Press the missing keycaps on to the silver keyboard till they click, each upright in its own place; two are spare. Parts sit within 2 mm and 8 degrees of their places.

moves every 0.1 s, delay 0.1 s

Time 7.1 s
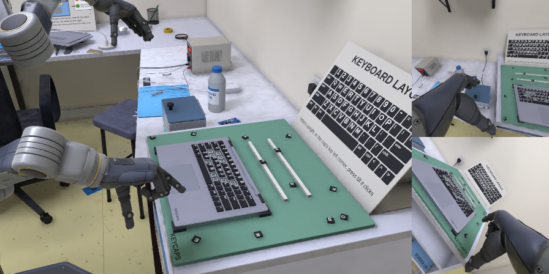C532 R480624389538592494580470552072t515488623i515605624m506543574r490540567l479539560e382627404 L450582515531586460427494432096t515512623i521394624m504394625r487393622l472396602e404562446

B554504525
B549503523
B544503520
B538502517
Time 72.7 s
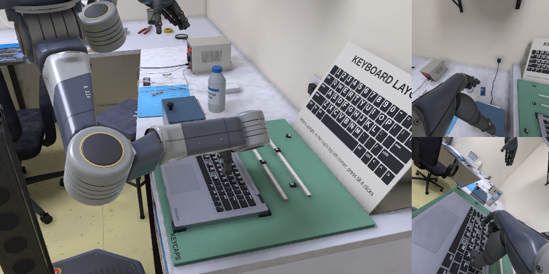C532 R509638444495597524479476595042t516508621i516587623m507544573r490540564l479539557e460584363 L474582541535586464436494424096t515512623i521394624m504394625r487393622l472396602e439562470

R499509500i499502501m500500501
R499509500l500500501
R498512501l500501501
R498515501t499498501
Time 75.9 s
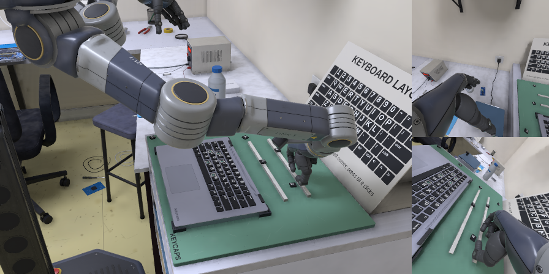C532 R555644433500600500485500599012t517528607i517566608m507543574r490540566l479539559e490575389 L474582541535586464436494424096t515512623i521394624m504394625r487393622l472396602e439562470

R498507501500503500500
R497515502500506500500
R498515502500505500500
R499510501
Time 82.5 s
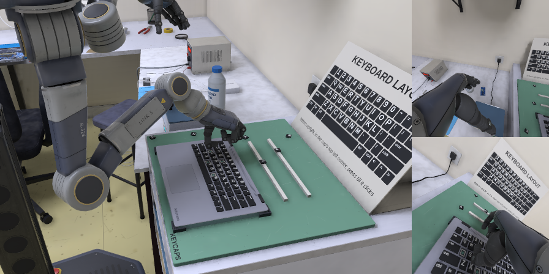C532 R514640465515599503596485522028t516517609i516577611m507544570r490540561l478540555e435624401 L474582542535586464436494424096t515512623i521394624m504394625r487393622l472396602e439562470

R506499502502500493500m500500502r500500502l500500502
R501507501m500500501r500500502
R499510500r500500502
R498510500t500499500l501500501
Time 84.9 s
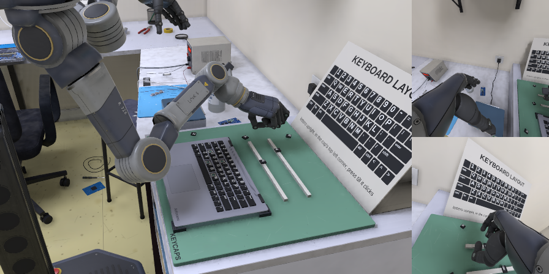C532 R548637482529595513595474481013t517526606i518566607m506543574r490540566l479540559e469615414 L474582541535586464436494424096t515512623i521394624m504394625r487393622l472396602e439562470

R525506514496509514500t500500501i499502501m500500501r500500501
R520507512495508514500
R515507510495506511500
R510507506496505509500i500501500
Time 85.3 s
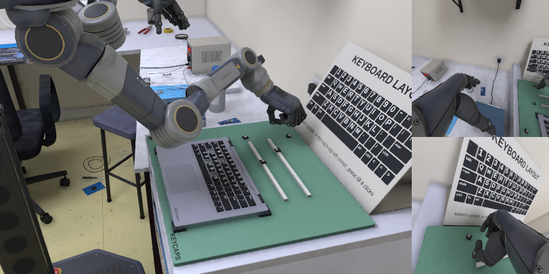C532 R559640489511599505595492469011t517528606i517565608m506544574r490540566l479540559e484602429 L474582542535586464436494424096t515512623i521394624m504394625r487393622l472396602e439562469

R505506503497503506500
R502504501498502503500
R500502500
R499501500
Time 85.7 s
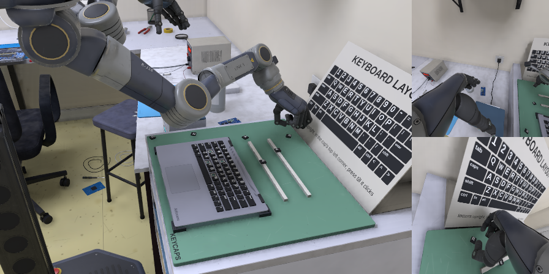C532 R562643491501600500593499464012t517528607i517566608m506544575r490540567l479540559e488595438 L474582542535586464436494424096t515512623i521394624m504394625r487393622l472396602e439562469

R499500500500500500500
hold
hold
hold
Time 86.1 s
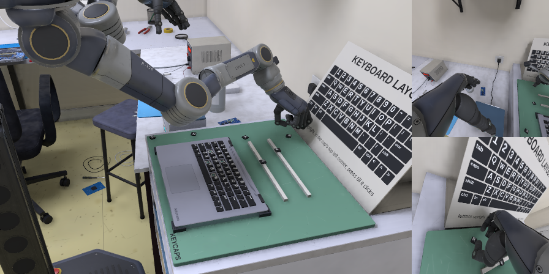C532 R562644491500600500593500463012t517528607i517566608m506544575r490540567l479540559e488595438 L474582542535586464436494424096t515512623i521394624m504394625r487393622l472396602e439562469

R497508499
R496515499
R497515500500499500500
R498510501
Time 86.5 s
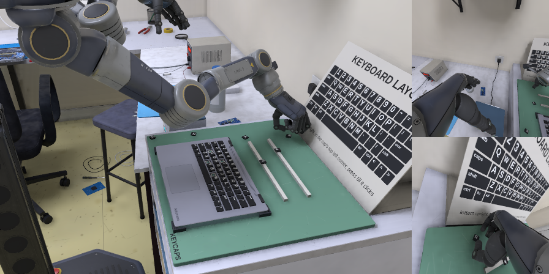C532 R562648491500600500593500464012t517528607i517566608m506544575r490540567l479540559e487596438 L474582542535586464436494424096t515512623i521394624m504394625r487393622l472396602e439562470

R498507500
R498504500
hold
R499499500
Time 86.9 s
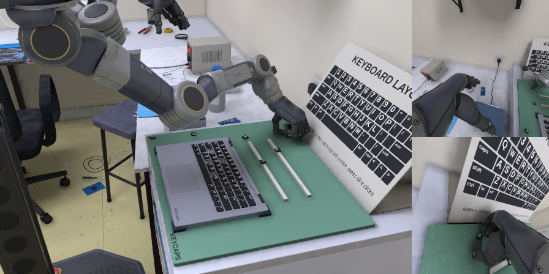C532 R561651491500600500593500464012t517528607i517566608m506544575r490540567l479540559e486597438 L474582542535586464436494424096t515512623i521394624m504394625r487393622l472396602e439562469

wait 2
Rt500504500i500496500
Rt500505500i500495500
hold
R499500500i501495500
Rt500501500i501495500
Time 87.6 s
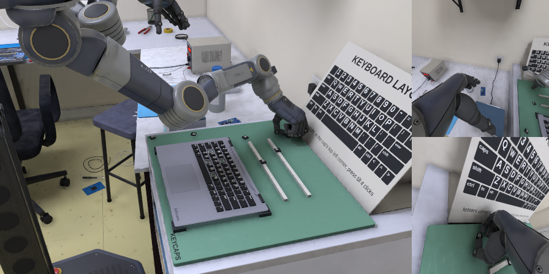C532 R562651491500600500593500464006t517532607i518562608m506544575r490540567l479540559e486597438 L474582542535586464436494424096t515512623i521394624m504394625r487393622l472396602e439562469

Rt500501500i501495500
Ri500497500
R498499500t500501498i500498498m500500499r500500499
R498499500t500503497i500497497m500500497r500500497l500500497
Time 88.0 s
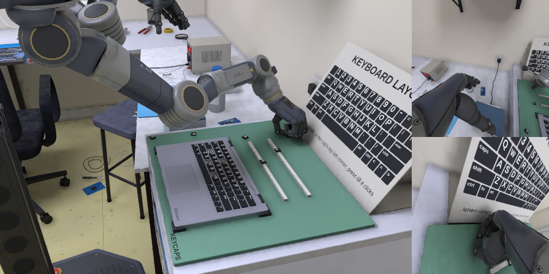C532 R562651491500600500593500464004t517532607i519559609m506544575r490540567l479540559e486597439 L474582542535586464436494424096t515512623i521394624m504394625r487393622l472396602e439562469

R498496500
R498491499500500499500t501504498i501495498m500500497r500500497
R497489498502499497500m500500497r500500497l500500498
R494490496503498494500m500500497r500500497l501501498
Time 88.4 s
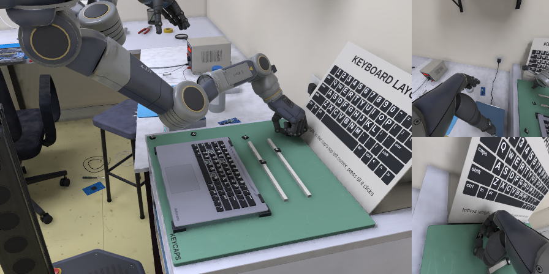C532 R561650491500600500593500464004t517533606i518559608m506544572r490540564l479540557e486597438 L474582542535586464436494424096t515512623i521394624m504394625r487393622l472396602e439562470

R489490492504496490500m500500497r500500497l501501498e490517473
R483490489505495487500m500500497r500500497l500501498e483523466
R478490486506494485500
R475491484506493484500m500500497r500501498l500501498
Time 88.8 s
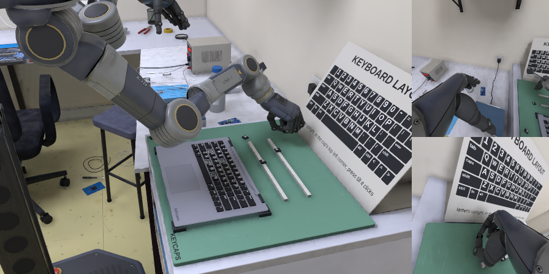C532 R558645488514599507594488469004t518533606i518559608m506544568r490540560l479541554e481605426 L474582542535586464435494424096t515512623i521394624m504394625r487393622l472396602e439562470

R470492480504491484500
R465493477503491485500e443530468
R463494477500491489500t499503498m500501499r499501499e440526476
R463496477497490494500e434522490
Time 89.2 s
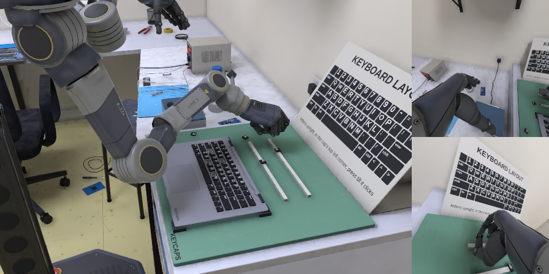C532 R546641479535592517592468479004t518533607i518559608m506544565r490541558l479542552e461619411 L474582541535586464435494424096t515512623i521394624m504394625r487393622l472396602e439562470

R466497479496491498500e428519511
R471498482495493500500e431514530
R476499485495493502500e436506549
R478498485495493503500e443497556
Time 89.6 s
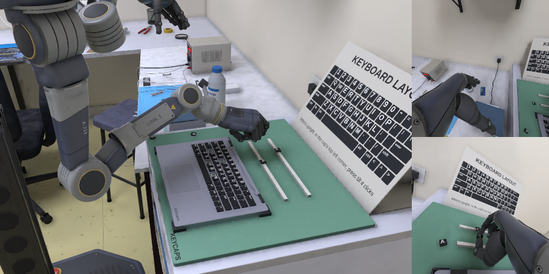C532 R533640471538591518592463491004t518533606i518559608m506545564r490541557l479542552e430627415 L474582541535586464435494424096t515512623i521394624m504394625r487393622l472396602e439562470

R475500483493493506500e463494537
R472503481491492510500
R473504481491492514500
R476505483491492515500
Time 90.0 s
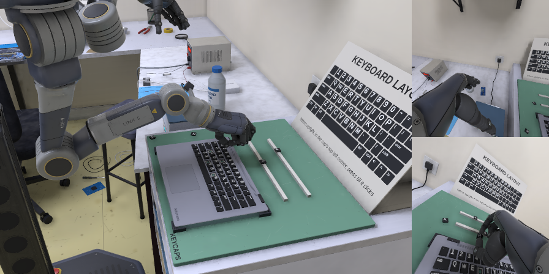C532 R521640462528595512596472506004t517533606i518559608m506545564r490541557l479542552e412625431 L474582542535586464436494424096t515512623i521394624m504394625r487393622l472396602e439562470

R481507486492493514500
R486508490494494513500
R491507493496496510500
R494507496497497506500
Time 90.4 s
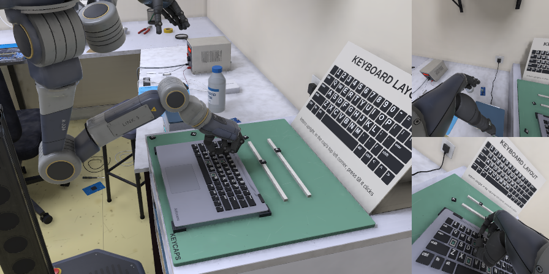C532 R512643456507600503598493518004t517533606i518559608m506545564r490541557l479542552e416627428 L474582542535586464436494424096t515512623i521394624m504394625r487393622l472396602e439562470

R497505498498498504500
R498503499
hold
hold
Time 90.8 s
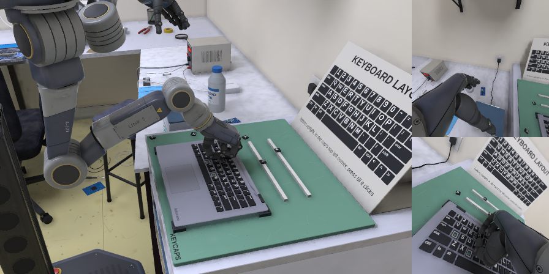C532 R511646455500600500598500522004t517533606i518559608m506545564r490541557l479542552e419627425 L474582542535586464436494424096t515512623i521394624m504394625r487393622l472396602e439562470

R499503501t500503499r500501500
R499506502t500501500i500498499
Rt500499500i500501500r500499500
R500498500500501499500t500498500i500502500r500499500
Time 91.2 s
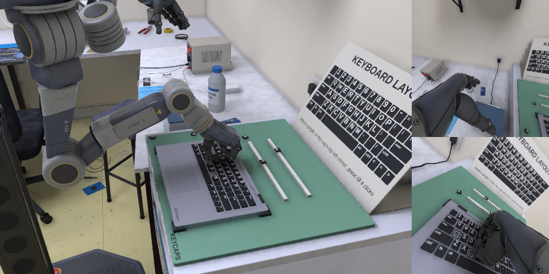C532 R511647455500600500598500521004t517533607i518559608m506545564r490542558l479542552e418627426 L474582542535586464436494424096t515512623i521394624m504394625r487393622l472396602e439562470

R502491500501501497500t500497500i500504500
R505484501501500495500t500492500i499509500m500499503r500500502l500499501
R510482503502500490500t499486500i498516499m500499505r500498503
R516483504503500485500t497484507i497522509m500499507r500499506l501498503
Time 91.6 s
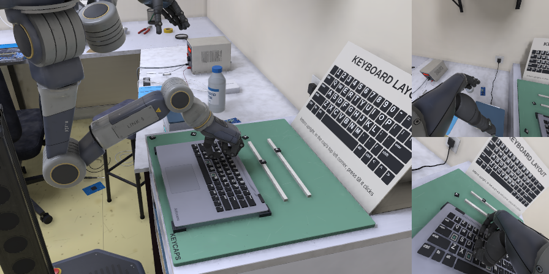C532 R512644455504600501598496521010t517529607i518563608m506545565r490541558l479541552e419627425 L474582542535586464436494424096t515512623i521394624m504394625r487393622l472396602e439562470

R515486504503500485500t498483515i498518516m500500506l501497504
R511490503503500488500t501486515m500500505r500500503l500499505
R506499502501500493500t500492509r500500502l500500504
R502507501i500503502r500500502
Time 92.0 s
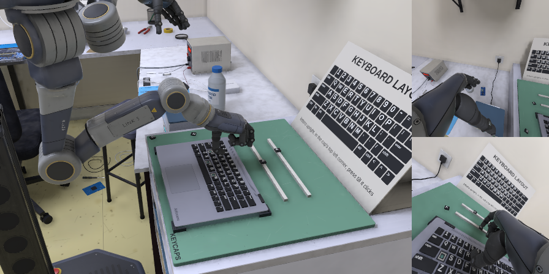C532 R520638457524597505595476520042t516508620i515587623m506544573r490540564l479538557e415626429 L474582542535586464436494424096t515512623i521394624m504394625r487393622l472396602e439562470

R499510500t499499501
R498510499t499498501r500501501
R499511500e493497509
R500515500t499496500e493498509
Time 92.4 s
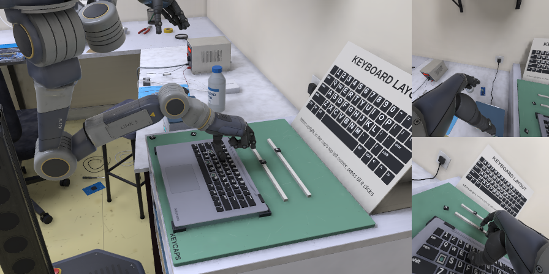C532 R520640457526596505594474520044t516507624i515590624m506544574r490540566l479539559e412625431 L474582542535586464436494424096t515512623i521394624m504394625r487393622l472396602e439562470

R500515500t499495500
R501515500t499493500
Rt499490500
Rt499489500
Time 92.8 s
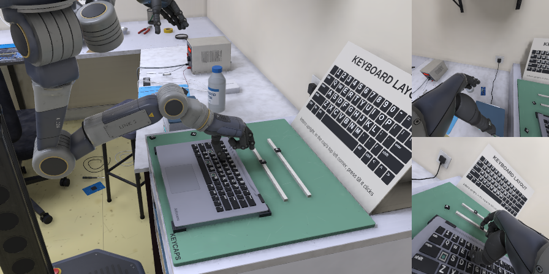C532 R519641457525597505595474520042t516510623i515590625m506544574r490540566l479539559e412625432 L473582542535586464435494424096t515512623i521394624m504394625r487393622l472396602e439562470

R502512500t499493499i500497496
R502505501t500501493i501488483
R502496502500499498500t500507484i501488484
R503487508501496496500t500509485i501491488
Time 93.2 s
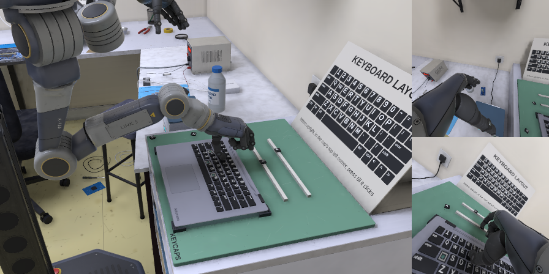C532 R520641457524597505595475520041t516509622i515587622m506544574r490540566l479539559e413626431 L473582542535586464436494424096t515512623i521394624m504394625r487393622l472396602e439562470

R503482515501492496500t500509490i501491497
R505486527500488498500t501509497i501494500
R509492536499485500500t501510499i500495500
R511501540498484503500t501506500i500498500
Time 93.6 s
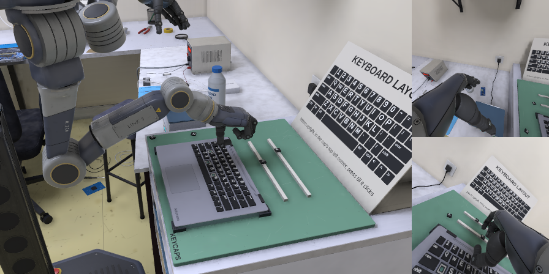C532 R522636464527596508591472531022t516520607i517571608m506544574r490540566l479539559e421627423 L474582542535586464436494424096t515512623i521394624m504394625r487393622l472396602e439562470

R512506540497485506500t500501499i501494498m500500499r500500499
R511508536495487509500t500496500i501497500m500500501r500500501
R509508530494489511500t500501500i500498500
R506508522495491510500t500501500i500499500m500500501r500500501
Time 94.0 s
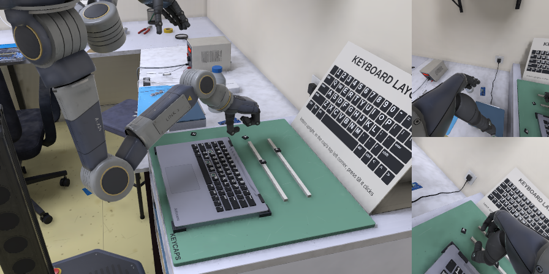C532 R527638481516598507584482551015t517525606i518566607m506544574r490540565l479539559e451622408 L474582541535586464436494424096t515512623i521394624m504394625r487393622l472396602e439562470

R504509516496493509500t500510497i501491496m500500498r500500498l500500499
R502509510497495507500t500502500i500500501m500500499r500500499l500500501
R501507505498497504500t500504499i500497499m500500499r500500499l500500499
R500504502t500497501i499505502m500500501r500500501l500500501
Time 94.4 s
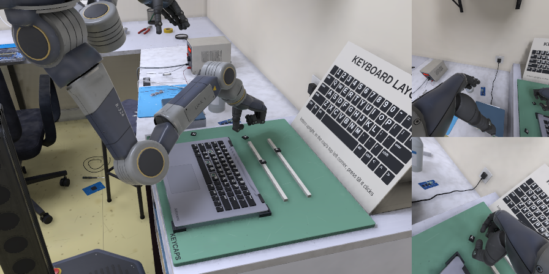C532 R529642488502600501579498561007t517530605i518562606m506544573r490540565l479539559e466615409 L474582542535586464436494424096t515512623i521394624m504394625r487393622l472396602e439562470

R499502501499499500500t500498501
hold
R499500500500500500500
R499499500
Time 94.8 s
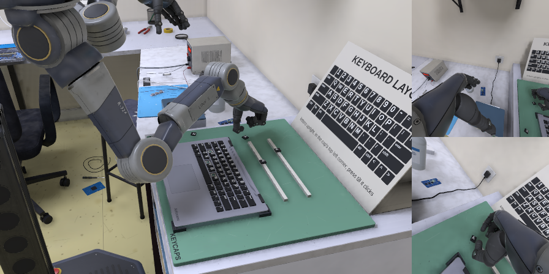C532 R529644489500600500578500563012t517528606i517566608m506544574r490540566l478539560e468615410 L474582542535586464436494424096t515512623i521394624m504394625r487393622l472396602e439562470

hold
R499501500
R499508501
R499515501
R499515500
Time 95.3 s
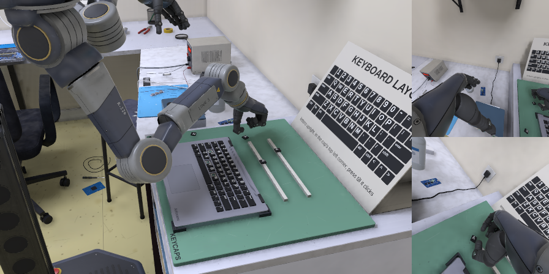C532 R529645489500600500578500562012t517528607i517566608m506544574r490540566l478539560e467615410 L474582542535586464436494424096t515512623i521394624m504394625r487393622l472396602e439562470

R499511500
R499507500
R499503500
R499501500
